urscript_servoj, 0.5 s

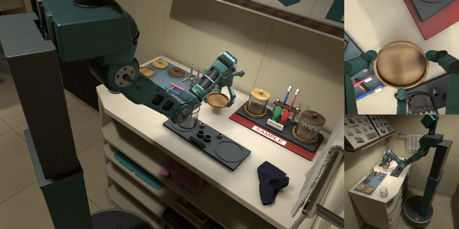R joints -8 39 88 25 -90 149, 607 123 80, 4 3 -100, -68 -73 -5, 98, tips 0 -58 153, 50 29 152, -48 28 152. Torso joints 642. Base. Camera -155 -635 821, 44 64 -63, 86 -51 8
servoj([-0.1368, 0.6735, 1.5275, 0.4358, -1.5679, 2.6023])
rq_move(86)
set_thumb([0.000, -0.058, 0.153])
set_index([0.050, 0.029, 0.152])
set_middle([-0.048, 0.028, 0.152])
set_torso([0.642])
set_base([0.000, 0.000, 0.0000])

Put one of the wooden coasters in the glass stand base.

servoj([0.1378, 0.5652, 1.7196, 0.4865, -1.6865, 2.5619])
rq_move(111)
set_thumb([0.000, -0.045, 0.152])
set_index([0.032, 0.019, 0.151])
set_middle([-0.030, 0.017, 0.150])
set_base([0.000, 0.000, 0.0001])
